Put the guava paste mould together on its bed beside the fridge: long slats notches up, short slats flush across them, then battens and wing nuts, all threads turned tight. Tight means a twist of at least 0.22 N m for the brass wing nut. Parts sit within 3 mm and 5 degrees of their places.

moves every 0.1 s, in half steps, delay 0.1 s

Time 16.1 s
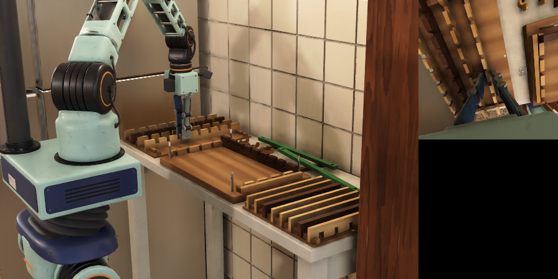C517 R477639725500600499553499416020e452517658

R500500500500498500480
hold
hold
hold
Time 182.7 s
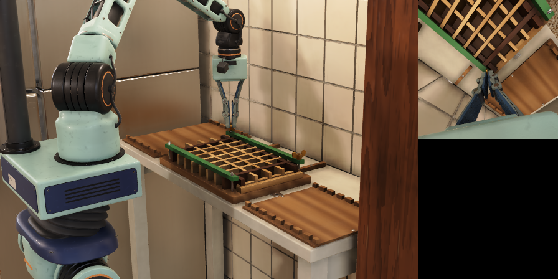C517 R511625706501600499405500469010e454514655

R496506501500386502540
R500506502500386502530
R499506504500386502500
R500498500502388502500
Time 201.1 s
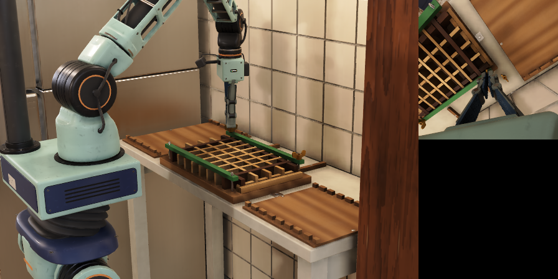C517 R511626706499600500513501599003e485514633

R500502500498608500500
R500502500498610500500
R500502500498610498500
R498502498498608500500
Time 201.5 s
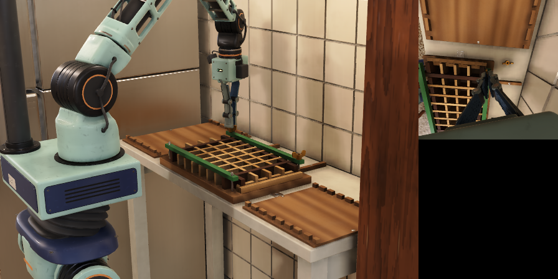C517 R511626706499600500581501558003e480512637

R498502498498610500500
R498502498498610500500
R498502498498610500500
R498502498498610500500
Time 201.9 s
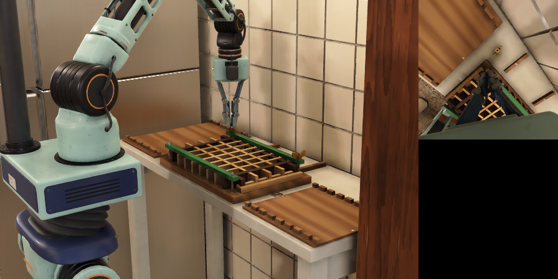C517 R512626706500600500600500490003e474511640

R497502497498610500500
R496502499498608500500
R496502499498608502500
R496502499498610502500
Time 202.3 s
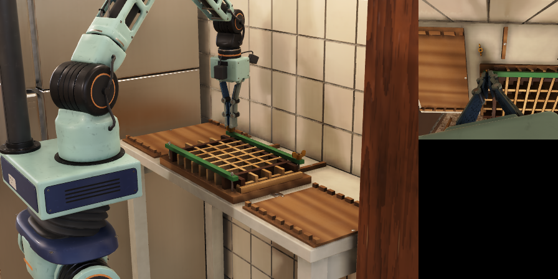C517 R512626706500600500560500420003e468510644

R496502499498610502500
R494502499498608502500
R494502499498608502500
R494502499498608500500
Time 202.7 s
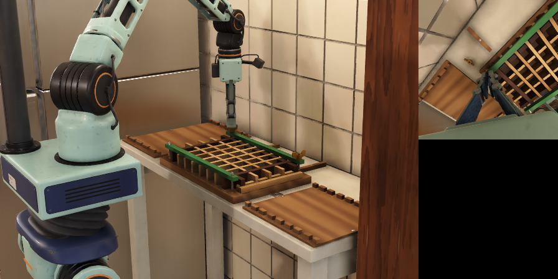C517 R512626706500600499482499402003e463511648

R494502499498608500500e468510524
R494504501500608500500
R494504501498608500500
R494504501498608500500
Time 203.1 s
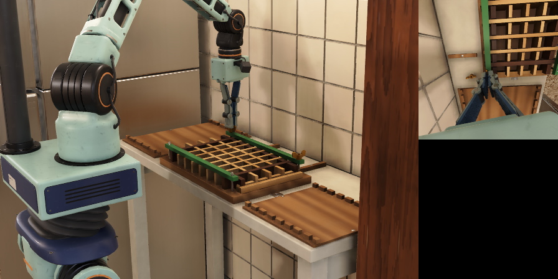C517 R512626706500600499411499454003e457513653

R494504501498610500500
R494504501498610500500
R494504501498610502500
R494504501498600502500
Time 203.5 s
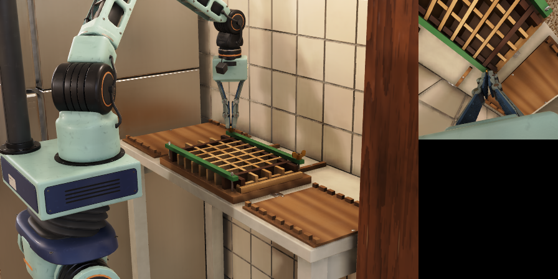C517 R512626706500600499403500524003e451516657

R494504501498564500500
hold
hold
hold
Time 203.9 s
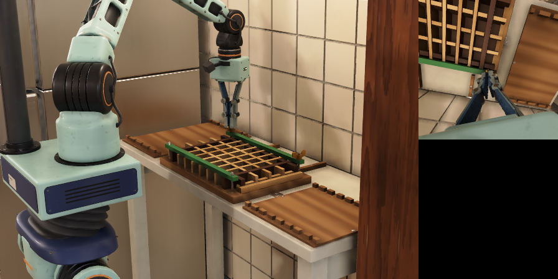C517 R512626706500600499414501551003e449517658

R496504501500452502540
R496504501500406502540
R496502501500388502540
R500504500500386502532
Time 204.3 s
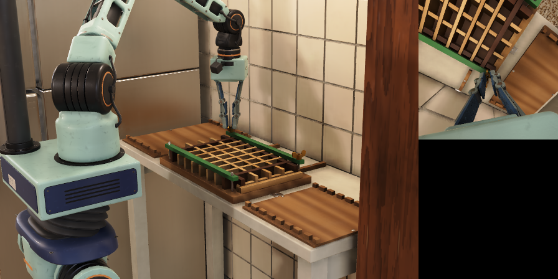C517 R511626706500600498400500499028e453515655

R502502500500386502500
R500498500502388500500
R500498500502390500500
R500500500500388500500
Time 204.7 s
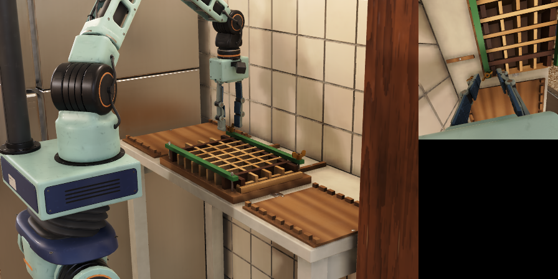C517 R511626706500600499434499425047e458512651

R502500500500388502500
R500498500500388502500
R502498500502388500500
R500500500502388500500
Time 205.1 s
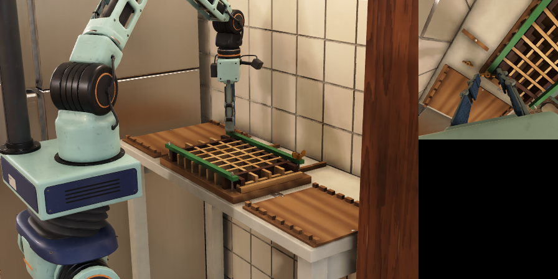C517 R511626706500600499523499403047e464511647

R500500500500390500500
R500500500500390502500
R500500500500388502500
R502500500500390500500
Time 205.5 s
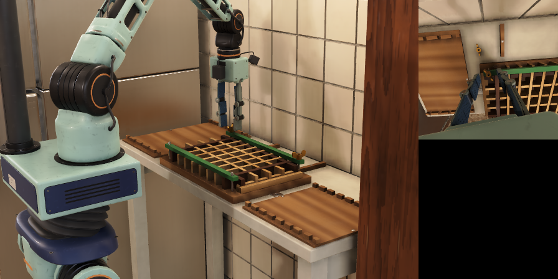C517 R511626706500600499582499442047e470511643

R500500500500388500500
R500500500500388502500
R500500500500390502500
R500500500502390500500
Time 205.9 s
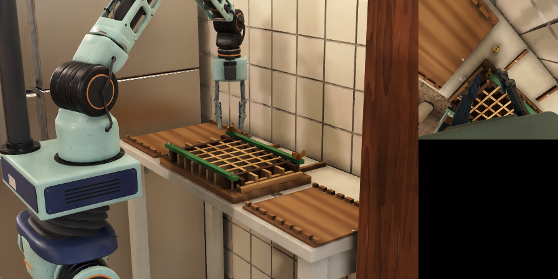C517 R511626706499600499597501523047e476512639

R500500500502390500500
R502500500500390500500
R502500500500388500500
R500500498500388502500
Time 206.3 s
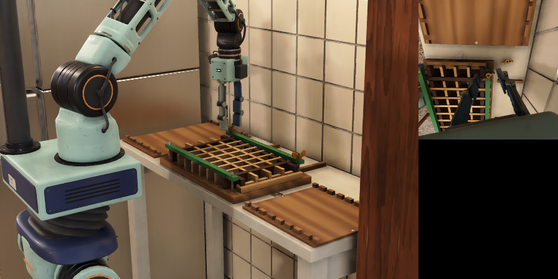C517 R511626706500600499548501588047e482513635

R500500498500390502500
R500500500500390500500
R500500500500390500500
R500500500500388500500
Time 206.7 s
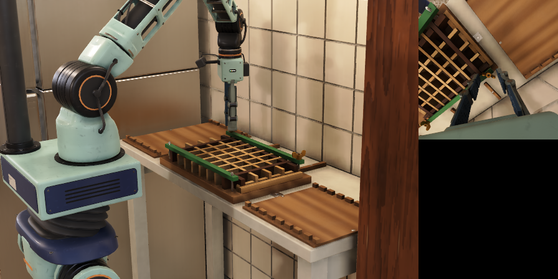C517 R511626706499600498467501594047e488516632

R500500500500390502500
R500500500500398502500
R502500500502436500500
R500502500502478500500
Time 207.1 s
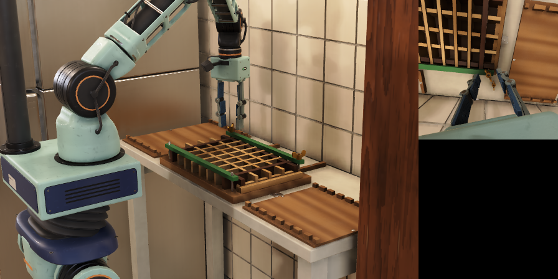C517 R511626706499600498415500552047e493519629

R498500500500496500500
hold
R500500500500504500460
R500500500500514500460
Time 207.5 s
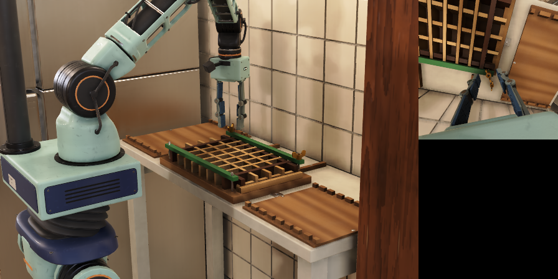C517 R511626706499600498414500551046e493519629

R498500502500530500460
R498500502500560500462
R500502500500588500500
R498500502500600500500
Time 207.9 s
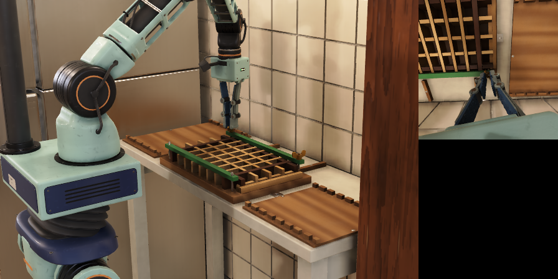C517 R511627706499600498443501582004e490517631

R498500500500604500500
R498500500500604500500
R498500500500602498500
R498500500498604500500
